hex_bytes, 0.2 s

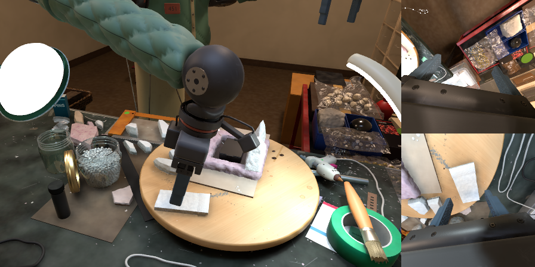R -25 340 397, -23 97 2, -11 0 -99, 69. L 395 120 867, 0 100 0, 88 0 47, 110. Camera 1189, 2 51 86, 100 -3 0

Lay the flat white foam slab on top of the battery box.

8068028D8800800800746800800800800800800000
